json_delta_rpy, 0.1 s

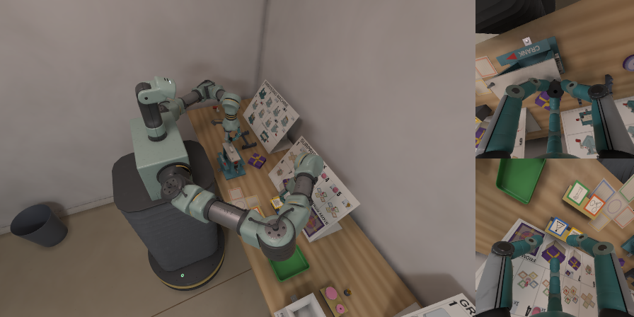R 463 -339 221, 0 0 -100, 0 100 0, 44, tips 0 -30 146, 26 15 147, -26 15 147. L 384 152 168, 0 0 -100, -20 98 0, 19, tips 0 19 145, 15 -8 145, -14 -8 145. Base. Camera 40 -667 1008, 29 60 -75, 92 -39 4

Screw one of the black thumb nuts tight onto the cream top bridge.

{"left": {"position": {"x": 0.2, "y": 0.1, "z": -4.6}}}
